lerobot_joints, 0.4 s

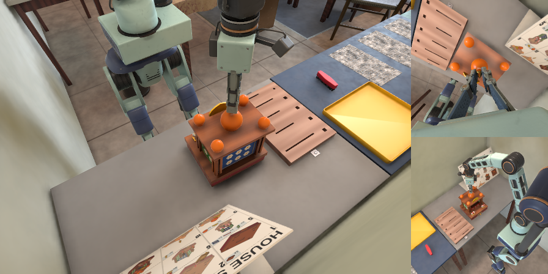R joints 4 24 10 101 -5 55 -37, 514 38 239, 1 1 -100, 71 -71 0, 14. Torso joints 383. Base. Camera 804 -210 629, -50 29 -81, 54 84 -4
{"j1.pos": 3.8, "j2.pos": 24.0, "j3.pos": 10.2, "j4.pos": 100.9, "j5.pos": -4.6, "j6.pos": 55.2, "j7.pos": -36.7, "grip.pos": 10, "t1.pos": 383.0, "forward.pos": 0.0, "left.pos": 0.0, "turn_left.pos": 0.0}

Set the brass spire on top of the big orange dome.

{"j1.pos": 3.7, "j2.pos": 24.8, "j3.pos": 10.1, "j4.pos": 101.6, "j5.pos": -4.8, "j6.pos": 53.7, "j7.pos": -36.6, "grip.pos": 0, "t1.pos": 382.9, "forward.pos": 0.0, "left.pos": 0.0, "turn_left.pos": 0.0}
